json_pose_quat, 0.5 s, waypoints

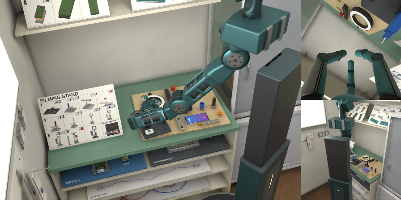R 550 50 198, 69 -66 -30, 66 74 -13, 27, tips 0 -22 153, 19 11 152, -19 11 152. Base. Camera -513 991 1375, 58 -51 -64, -71 -70 -7
{"arm": {"position": [0.550, 0.050, 0.198], "rotation": [0.535, 0.252, 0.764, -0.258], "gripper": 0.027, "thumb": [0.000, -0.022, 0.153], "index": [0.019, 0.011, 0.152], "middle": [-0.019, 0.011, 0.152]}, "base": [0.000, 0.000, 0.000]}

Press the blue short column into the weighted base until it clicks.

{"arm": {"position": [0.549, 0.047, 0.187], "rotation": [0.496, 0.434, 0.725, -0.202], "thumb": [0.000, -0.021, 0.153], "index": [0.019, 0.010, 0.153]}}
